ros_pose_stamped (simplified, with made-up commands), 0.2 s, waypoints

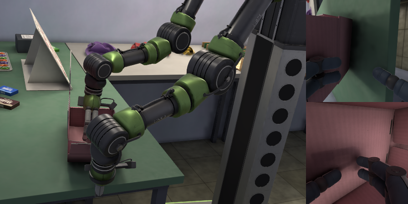R 561 91 23, 11 60 -80, -1 80 60, 22, tips 0 -31 129, 12 8 146, -12 8 146. L 557 322 51, -4 -83 -55, 3 55 -83, 44, tips 0 31 130, 12 -30 131, -12 -30 131. Base. Camera 704 1233 650, -27 -88 -38, -96 24 13
right_pose: {position: {x: 0.5605, y: 0.0911, z: 0.0227}, orientation: {x: 0.010, y: 0.948, z: 0.315, w: 0.054}}
right_gripper: {position: 0.0218}
right_thumb: {thumb_x: 0.0000, thumb_y: -0.0312, thumb_z: 0.1295}
right_index: {index_x: 0.0115, index_y: 0.0077, index_z: 0.1461}
right_middle: {middle_x: -0.0115, middle_y: 0.0078, middle_z: 0.1464}
left_pose: {position: {x: 0.5575, y: 0.3224, z: 0.0512}, orientation: {x: -0.022, y: -0.881, z: 0.472, w: 0.013}}
left_gripper: {position: 0.0444}
left_thumb: {thumb_x: 0.0000, thumb_y: 0.0311, thumb_z: 0.1299}
left_index: {index_x: 0.0115, index_y: -0.0302, index_z: 0.1308}
left_middle: {middle_x: -0.0115, middle_y: -0.0304, middle_z: 0.1305}
base: {forward: 0.0000, left: 0.0000, turn_left: 0.000}

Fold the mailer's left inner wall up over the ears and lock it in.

right_pose: {position: {x: 0.5572, y: 0.0918, z: 0.0129}, orientation: {x: 0.012, y: 0.946, z: 0.322, w: 0.050}}
right_gripper: {position: 0.0361}
right_thumb: {thumb_x: 0.0000, thumb_y: -0.0456, thumb_z: 0.1335}
right_index: {index_x: 0.0115, index_y: 0.0072, index_z: 0.1456}
right_middle: {middle_x: -0.0115, middle_y: 0.0071, middle_z: 0.1459}
left_pose: {position: {x: 0.5561, y: 0.2753, z: 0.0816}, orientation: {x: -0.022, y: -0.859, z: 0.512, w: 0.013}}
left_gripper: {position: 0.0450}
left_thumb: {thumb_x: 0.0000, thumb_y: 0.0316, thumb_z: 0.1296}
left_index: {index_x: 0.0115, index_y: -0.0303, index_z: 0.1307}
left_middle: {middle_x: -0.0115, middle_y: -0.0308, middle_z: 0.1310}
base: {forward: -0.0001, left: -0.0009, turn_left: -0.001}
